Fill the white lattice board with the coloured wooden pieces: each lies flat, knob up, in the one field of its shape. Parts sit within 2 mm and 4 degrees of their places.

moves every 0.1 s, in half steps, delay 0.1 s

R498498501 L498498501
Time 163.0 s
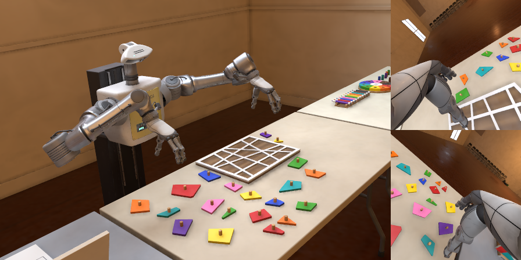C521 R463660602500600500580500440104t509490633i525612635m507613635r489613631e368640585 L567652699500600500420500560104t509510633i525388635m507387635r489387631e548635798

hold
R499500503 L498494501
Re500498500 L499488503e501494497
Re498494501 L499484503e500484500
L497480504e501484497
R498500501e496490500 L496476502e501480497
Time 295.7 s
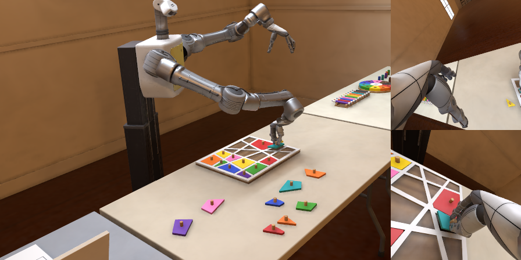C521 R589712737498600497455501589005t517538634i525562635m507558636r489545567e529634686 L605606804500600500403500523104t509510633i525388635m507387635r489387631e548589887

R497504499
R498506501498500501500
R502506504
R506504506
R502504504503500496500
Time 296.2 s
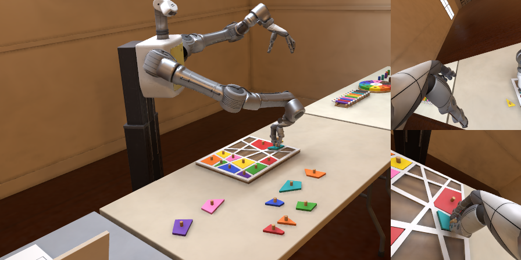C521 R589714738496600495454503589005t517538634i525562635m507558636r489545567e530634690 L605606804500600500403500523104t509510633i525388635m507387635r489387631e548589887

R496504497506500494500
R494506494508500493500e497506490
R493506495506500494500e498504492
R494504497
R495500498502500499500
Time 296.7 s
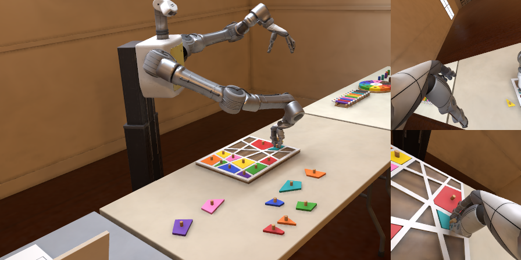C521 R589716738500600499454501589005t517539634i525562635m507557635r489545567e528635688 L605606804500600500403500523104t509510633i525388635m507387635r489387631e548589887

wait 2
Rt500503500i500498500
Rt500501500i500499500
Rt500499500i500500499
Ri500501500m500501500
Rt500499500m500502500
Rt500498500i500501500m500502500
Rt499496500i500504500m500504500
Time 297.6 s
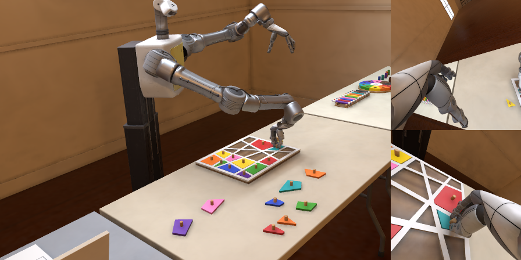C521 R589716738500600500454500589008t516537634i526564635m507558635r489545567e528635687 L605606804500600500403500523104t509510633i525388635m507387635r489387631e548589887

Rt499492500i500508500m500509500r500500501
Rt498490500m500511500r500499503
Rt499495500i500503500r500499504
Rt500501500
hold
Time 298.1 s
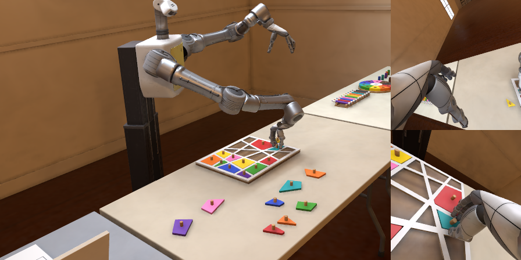C521 R589716738500600500454500589025t515529634i526571635m507570635r489544570e528635687 L605606804500600500403500523104t509510633i525388635m507387635r489387631e548589887

R496496497r500500501
R496482497
R500464496500502500500
R506454481500514500500
R514456458500530500500
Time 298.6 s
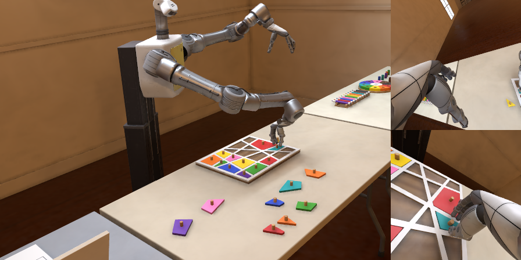C521 R590710736500600499458501591023t515531634i526571635m507570635r489544571e528633683 L605606804500600500403500523104t509510633i525388635m507387635r489387631e548589887

R523466435502546499500
R531480419502556499500e476488436
R533488411500562500500
R534492413500564500500
R532496414502562499500
